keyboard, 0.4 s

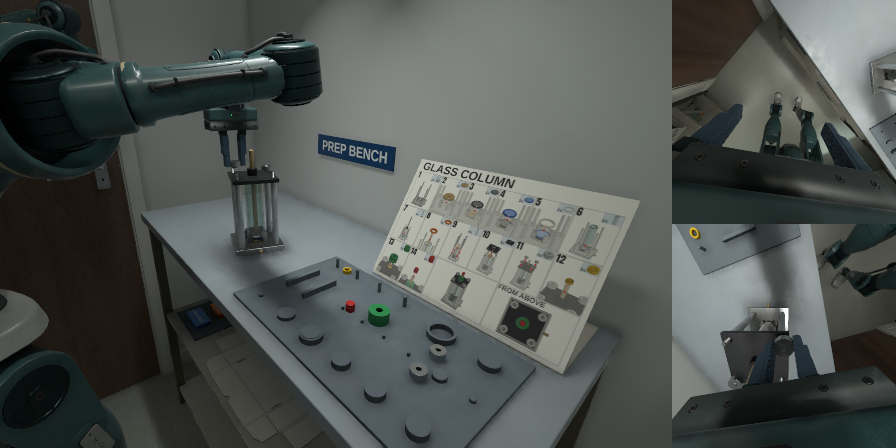R -237 161 822, 0 100 -1, -82 0 -58, 25. L -614 73 873, 0 100 0, 97 0 -25, 110. Base. Camera 412, 1 36 93, 100 -3 0

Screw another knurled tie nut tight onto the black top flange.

R> a26 w72 q14 x24
